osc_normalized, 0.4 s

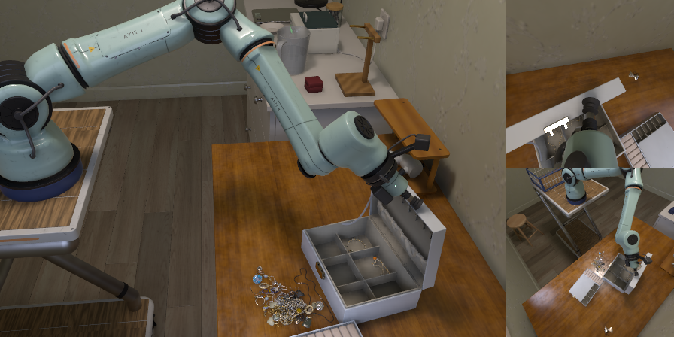R 1018 -254 234, 71 -27 -65, -10 -95 28, 0. Camera 646 -889 840, 7 79 -61, 100 -9 0

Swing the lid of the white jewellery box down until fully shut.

[-0.017, -0.006, 0.003, 0.015, -0.004, 0.000, 1.00]
